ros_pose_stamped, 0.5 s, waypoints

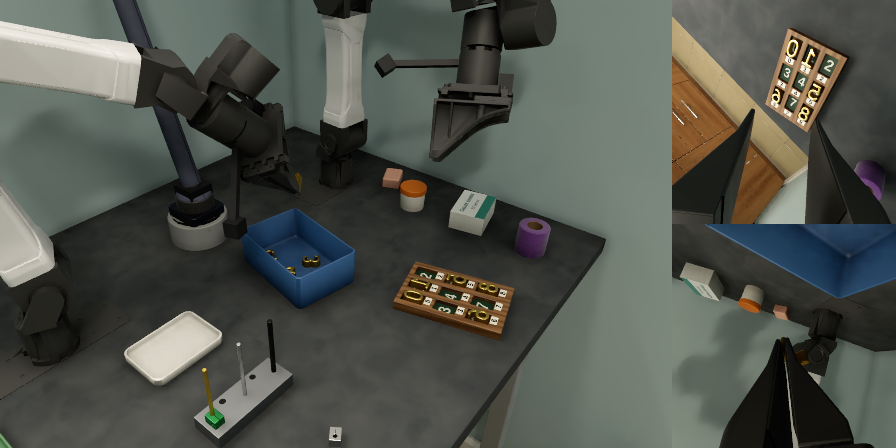R 193 39 949, 0 75 -66, -83 -37 -42, 4. L 347 178 1004, 24 -47 -85, -31 79 -53, 44. Camera 695 -467 1358, -53 64 -55, 77 64 0
right_pose: {position: {x: 0.1929, y: 0.0388, z: 0.9490}, orientation: {x: -0.805, y: 0.430, z: 0.192, w: 0.362}}
right_gripper: {position: 0.0035}
left_pose: {position: {x: 0.3468, y: 0.1775, z: 1.0042}, orientation: {x: -0.186, y: 0.943, z: -0.264, w: 0.077}}
left_gripper: {position: 0.0440}

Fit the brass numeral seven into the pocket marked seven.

right_pose: {position: {x: 0.2125, y: 0.0288, z: 0.9972}, orientation: {x: -0.732, y: 0.341, z: 0.221, w: 0.547}}
right_gripper: {position: 0.0000}
left_pose: {position: {x: 0.2987, y: 0.1278, z: 1.0579}, orientation: {x: -0.254, y: 0.876, z: -0.409, w: 0.023}}
left_gripper: {position: 0.0290}
